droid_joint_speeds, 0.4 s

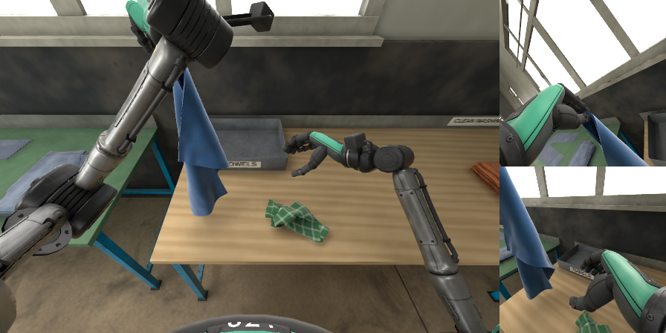R joints 6 25 -3 121 57 -64 18, 462 -113 350, 8 66 -74, 95 16 25, 62, tips 15 9 124, 21 85 125, 4 85 126, -13 86 122, -28 88 109. L joints 60 17 -42 121 -24 -115 46, 503 148 601, 60 34 -72, -62 -38 -69, 0, tips 15 -42 125, 21 -54 127, 4 -52 127, -13 -47 122, -28 -49 109. Torso joints 442. Base. Head 0 45. Camera 83 0 704, 71 0 -71, 0 -100 0

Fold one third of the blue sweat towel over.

[0.00, 0.00, 0.00, 0.00, 0.00, 0.00, 0.00, 0.36, 0.000, 0.000, 0.000, 0.000, 0.000, 0.000, 0.000, 0.000, 0.000, 0.000, 0.000, 0.000, 0.000, 0.000, 0.000, -0.07, -0.33, 0.09, -0.30, -0.49, -0.01, -0.16, 1.00, 0.000, 0.000, 0.000, 0.000, 0.000, 0.000, 0.000, 0.000, 0.000, 0.000, 0.000, 0.000, 0.000, 0.000, 0.000, -0.002, 0.000, 0.000, 0.000, 0.00, 0.00]
